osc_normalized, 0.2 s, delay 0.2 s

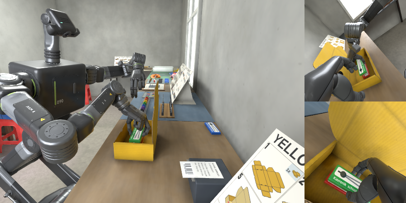R 454 36 61, 0 0 -100, 97 24 0, 42, tips 15 14 124, 24 71 126, 6 71 125, -10 43 56, -22 42 50. L 369 193 194, 6 -16 -99, -34 93 -17, 60, tips 15 -9 124, 23 -84 126, 6 -84 125, -10 -40 66, -21 -39 59. Base. Camera 755 -639 421, -32 91 -28, 94 33 0

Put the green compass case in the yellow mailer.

[0.000, 0.000, -0.009, 0.000, 0.000, 0.000, 0.43, 0.000, 0.000, 0.000, 0.000, 0.000, 0.000, 0.000, 0.000, 0.000, 0.000, 0.000, 0.000, 0.000, 0.000, 0.000, 0.000, 0.000, 0.000, 0.000, 0.000, 0.000, -0.26, 0.000, 0.000, 0.000, 0.000, 0.000, 0.000, 0.000, 0.000, 0.000, 0.000, 0.000, 0.000, 0.000, 0.000, 0.000, 0.000, 0.000, 0.000]
